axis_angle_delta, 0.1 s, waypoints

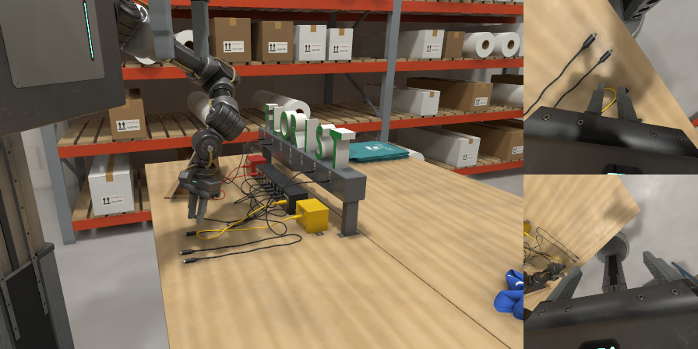R 380 -76 534, 0 0 -100, 0 -100 0, 110. L 207 331 93, -18 -8 -98, -89 43 13, 23. Base. Camera 580 -557 530, -19 93 -32, 98 20 -1

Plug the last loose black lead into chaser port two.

right position: 0.0 0.1 0.0
left position: -0.4 -3.0 -0.7; rotation: -0.26 -0.05 -0.96 20.8
base: 0.0 0.0 0.0
